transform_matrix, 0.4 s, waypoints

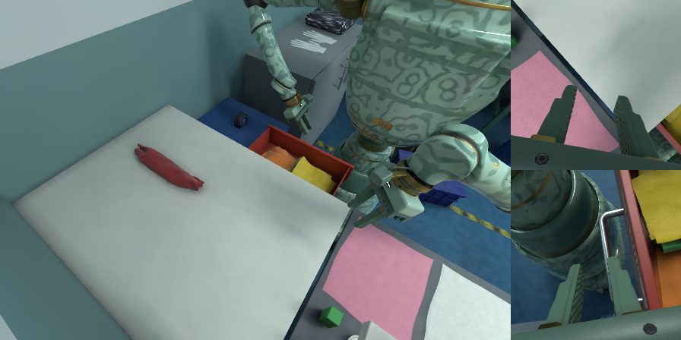R 158 -233 774, -9 61 -79, 100 7 -6, 25. L 516 57 944, 29 -26 -92, -78 -62 -8, 40. Base. Camera 854 4 1405, -50 -34 -79, -61 79 4
right matrix: -0.021 0.995 -0.094 0.158 0.787 0.074 0.612 -0.233 0.616 -0.061 -0.785 0.774; gripper: 0.025
left matrix: 0.550 -0.781 0.295 0.516 -0.741 -0.619 -0.259 0.057 0.385 -0.076 -0.920 0.944; gripper: 0.040
base: 0.000 0.000 0.000

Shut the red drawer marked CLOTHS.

right matrix: -0.111 0.984 0.139 0.161 0.908 0.043 0.417 -0.214 0.405 0.172 -0.898 0.706
left matrix: 0.550 -0.781 0.295 0.516 -0.741 -0.620 -0.259 0.057 0.385 -0.076 -0.920 0.944
